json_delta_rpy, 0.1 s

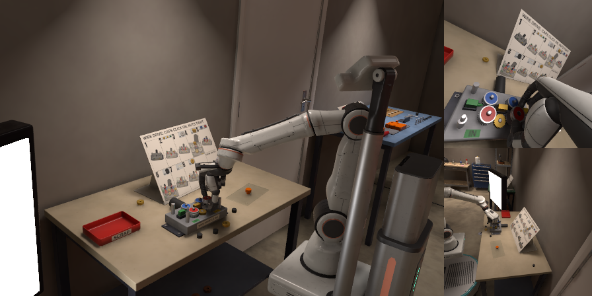R 506 118 75, 0 0 -100, 86 -52 -1, 19, tips 24 39 155, 25 93 156, 9 64 89, -14 61 80, -31 59 72. Base. Camera -326 1218 794, 55 -77 -34, -80 -60 6

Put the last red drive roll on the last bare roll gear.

{"arm": {"position": {"x": -0.3, "y": 0.3, "z": -2.0}, "grip": 0.03}}
